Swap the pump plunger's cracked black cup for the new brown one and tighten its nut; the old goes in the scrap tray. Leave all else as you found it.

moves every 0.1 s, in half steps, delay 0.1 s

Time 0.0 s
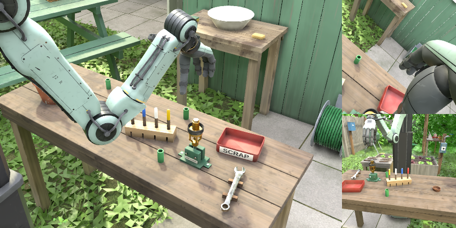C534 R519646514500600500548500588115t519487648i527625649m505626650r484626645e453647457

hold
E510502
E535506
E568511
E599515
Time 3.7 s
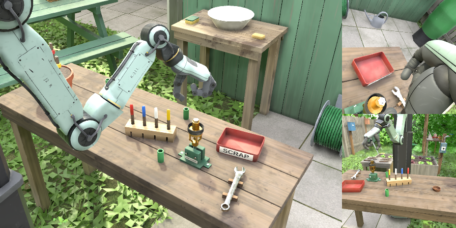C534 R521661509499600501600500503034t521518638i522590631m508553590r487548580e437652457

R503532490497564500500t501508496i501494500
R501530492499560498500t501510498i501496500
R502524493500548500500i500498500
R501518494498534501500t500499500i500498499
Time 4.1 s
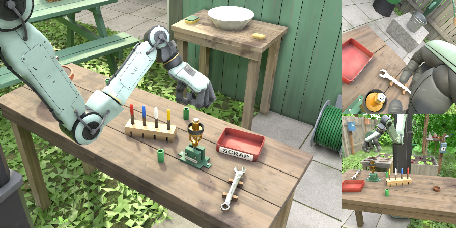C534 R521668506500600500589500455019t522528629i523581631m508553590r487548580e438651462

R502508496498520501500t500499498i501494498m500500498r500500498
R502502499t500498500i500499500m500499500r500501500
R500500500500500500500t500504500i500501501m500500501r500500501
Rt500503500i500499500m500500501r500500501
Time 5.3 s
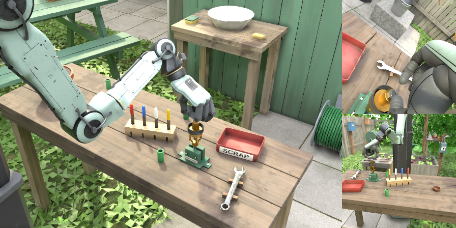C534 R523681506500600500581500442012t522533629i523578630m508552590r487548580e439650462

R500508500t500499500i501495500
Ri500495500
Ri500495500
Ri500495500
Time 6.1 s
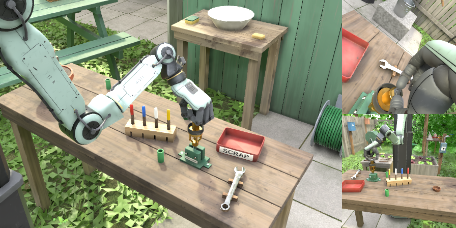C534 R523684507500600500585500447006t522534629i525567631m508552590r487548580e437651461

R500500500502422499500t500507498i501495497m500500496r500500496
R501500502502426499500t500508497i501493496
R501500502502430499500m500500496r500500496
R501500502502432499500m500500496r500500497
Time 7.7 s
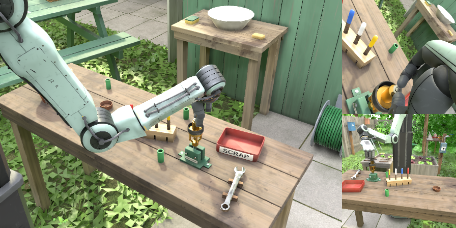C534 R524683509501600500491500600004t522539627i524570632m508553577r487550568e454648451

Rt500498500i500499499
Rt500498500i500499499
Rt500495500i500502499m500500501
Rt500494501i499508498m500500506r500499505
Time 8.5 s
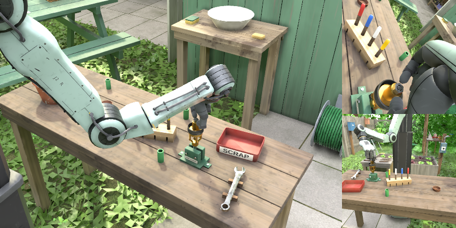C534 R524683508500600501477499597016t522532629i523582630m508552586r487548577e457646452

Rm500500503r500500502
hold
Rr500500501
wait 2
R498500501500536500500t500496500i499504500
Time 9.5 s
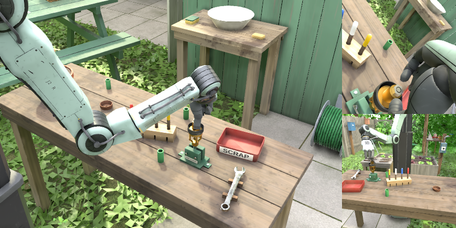C534 R524683508499600500518500598024t522526629i522587630m508552589r487548580e446651449

R500500500499574498500
R500500500499570498500t499499501
R499500498502568499500
R496500481500552497500t501500500
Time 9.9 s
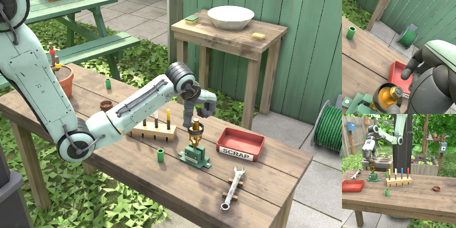C534 R524683508499600500569501573034t520520634i521593635m508552589r487548580e434654447

R488500451499524498500t501500500
R477498442
R462498456
R465500484
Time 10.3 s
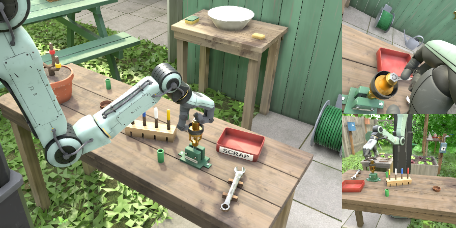C534 R521683500500600501584500554033t521520634i521593635m508552589r487548580e426656443

R491502514
R508502531
R511502532
R503500530
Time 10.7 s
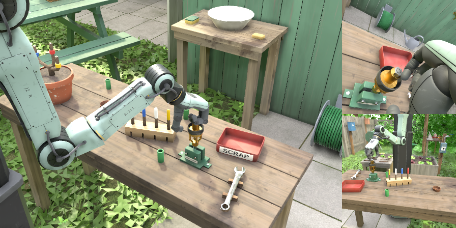C534 R518683500500600500584500554033t521520634i521591635m508552589r487548580e424656442

R488500531i500502500
R478500527
R474502515
R470502500i501496500
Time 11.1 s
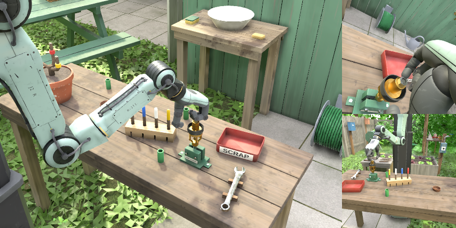C534 R517683506500600500584500554036t521520634i520597635m508552589r487548580e425656444

R469502488i501495500
R472502473
R479502456i500495499
R502500453
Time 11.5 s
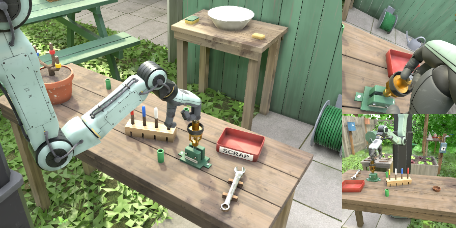C534 R511683504500600500584499555034t521520634i522592635m508552589r487548580e420657441

R534500469i499500500
R548500494i499502501
R534500519
R517500530
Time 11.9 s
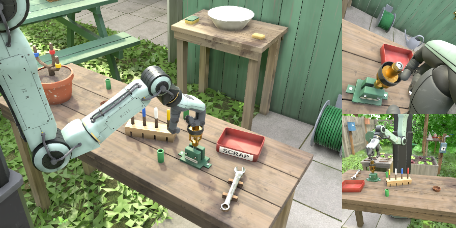C534 R516683497500600501584500555033t521519634i521591635m508552589r487548580e421656441

R507498530
R499498528i500502500
R488500531i500501499
R479500526
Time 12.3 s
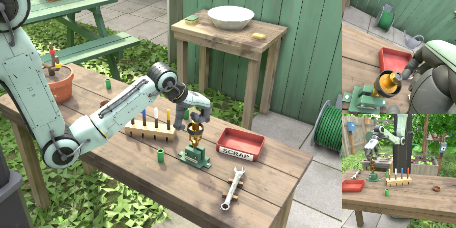C534 R519683502500600500584500554035t521519634i520595636m508552589r487548580e426656444

R474500515
R470500500i501496499
R466500488i501494499
R470500473
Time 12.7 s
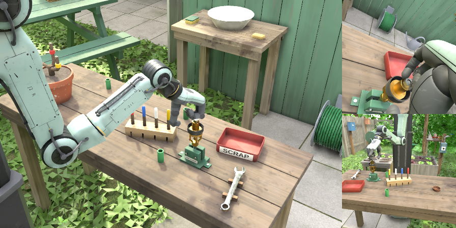C534 R514682507500600500584500555035t521520634i521596635m508552589r487548580e423656443

R479500456i500497499
R504500455
R536500471i500501501
R546500495
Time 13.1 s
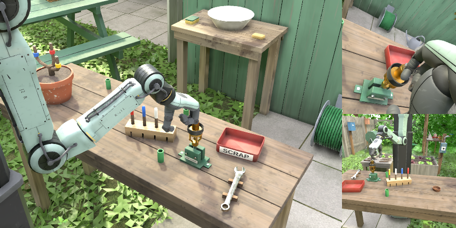C534 R510682499500600501584499555033t521520634i521591634m508552589r487548580e417657439

R533502518i500502501
R517500530
R507498530
R500496530
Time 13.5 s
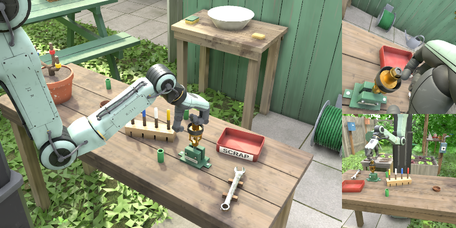C534 R518683500500600500584500554033t521519634i521591635m508552589r487548580e424656442

R490500530
R481500524i500498499
R472500513
R467500500i501496499
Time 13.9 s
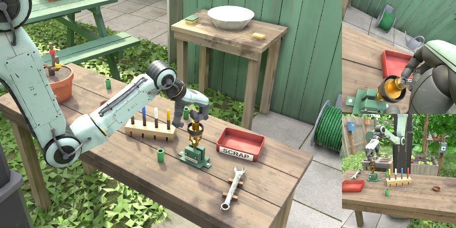C534 R517682506500600500584500554035t521519634i520596636m508552589r487548580e424656444

R466500488i501495499
R471500474
R479500456i500497500
R504500455
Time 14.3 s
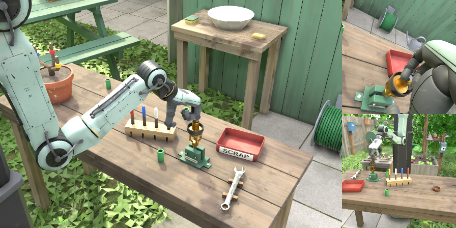C534 R511682504500600500584500555033t521520634i522591635m508552589r487548580e420656441

R534500469i499501501
R545500494
R534502519i500502500
R518500531
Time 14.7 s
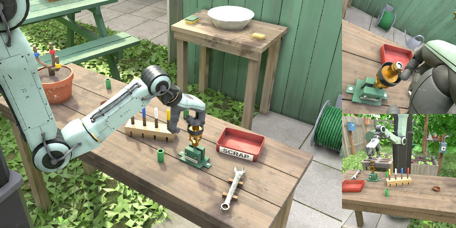C534 R516682497500600501584500555033t521519634i521592635m508552589r487548580e421656441

R507498530
R499498528i500501500
R487500530
R480500523
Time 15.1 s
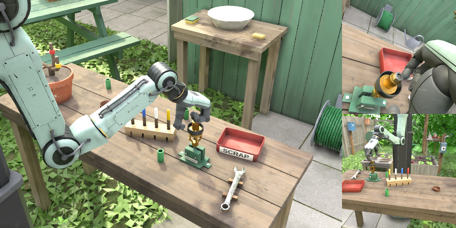C534 R519682503500600500584500554035t521519634i520595635m508552589r487548580e426656444

R472500513i501496500
R470500500
R469500488i501495499
R471500474i500495499
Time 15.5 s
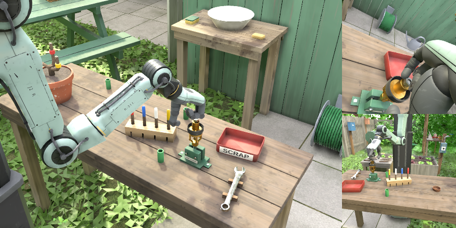C534 R514682506500600500584500554035t521520634i521596636m508552589r487548580e423656443

R478500457
R502500453
R533502468i500501500
R547500492
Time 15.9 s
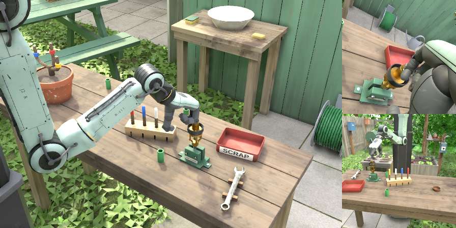C534 R510682499500600501584499555033t521520634i521591635m508552589r487548580e418657439

R534500519i500502501
R518500531
R507500530i500501500
R499498528
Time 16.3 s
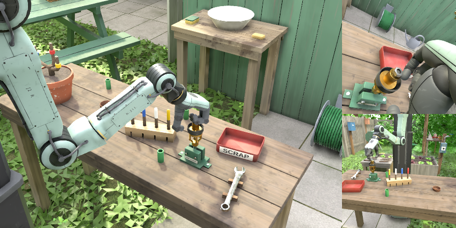C534 R518682500500600500584500554033t521519634i521591635m508552589r487548580e424656443

R489498528
R480500523
R472500513
R468500501i501496500
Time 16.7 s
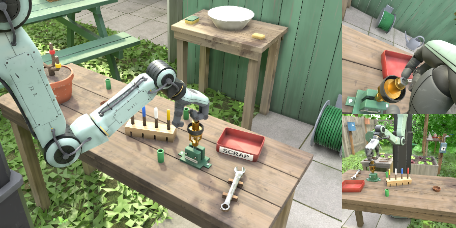C534 R517682506500600500584500554035t521519634i520596635m508552589r487548580e425656444

R469500488i500495499
R472500473
R479500456i500496499
R488500457i499498500
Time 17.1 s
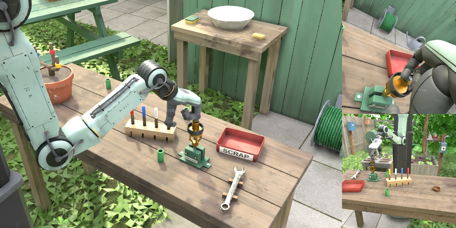C534 R510682503500600500584500555033t521520634i521591634m508552589r487548580e418657440

R495502476i500501501
hold
Ri500502500
hold
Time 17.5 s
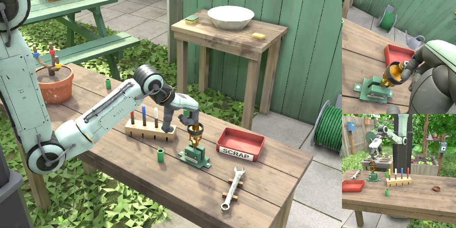C534 R509682498500600501584500555033t521519634i521591635m508552589r487548580e416657439

R513498498
R538498491
R546500498
R533500518
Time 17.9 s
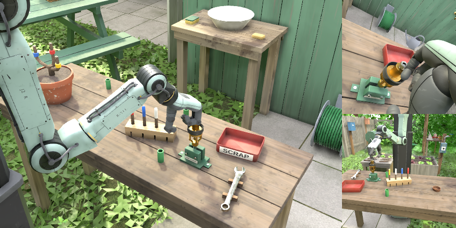C534 R513682497500600500584500554034t521519634i521592635m508552589r487548580e419657440

R517500530
R507500530
R499498528
R489500528
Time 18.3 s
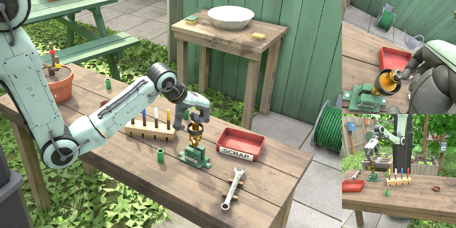C534 R519682501500600500584500554034t521519634i521593635m508552589r487548580e425656443

R480500523i500498500
R474500512i500496500
R470498500
R467500490i501495500
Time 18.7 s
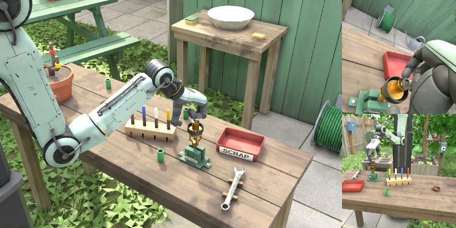C534 R516682507500600500584500554035t521520634i520596636m508552589r487548580e425656444

R470500473i501494499
R478500454
R502500453
R534500469i500501500
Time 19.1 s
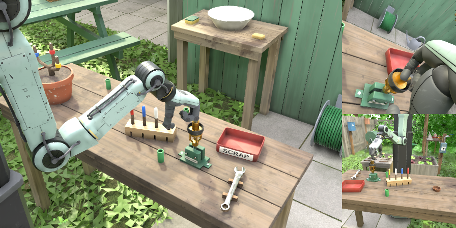C534 R510682501500600500584500555033t521520634i521590635m508552589r487548580e418657440

R548500494i500502501
R534502519
R517500530
R506498528i499501500
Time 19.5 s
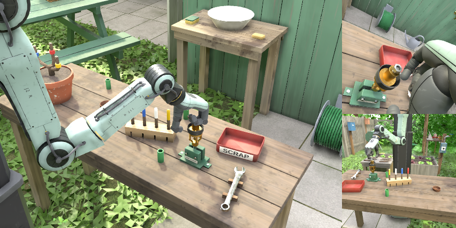C534 R517682499500600501584500555033t521519634i521592636m508552589r487548580e423656442

R508496524
R516500521i500501499
R521500522i500499499
R521500524
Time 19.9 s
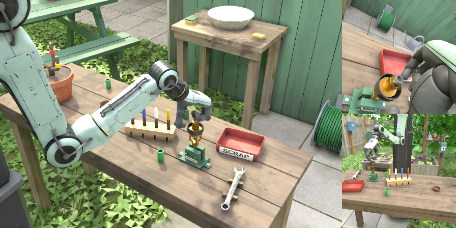C534 R521682504500600500584500554034t521520634i521593635m508552589r487548580e429655445

R514500519
R506500508
R500500503
hold
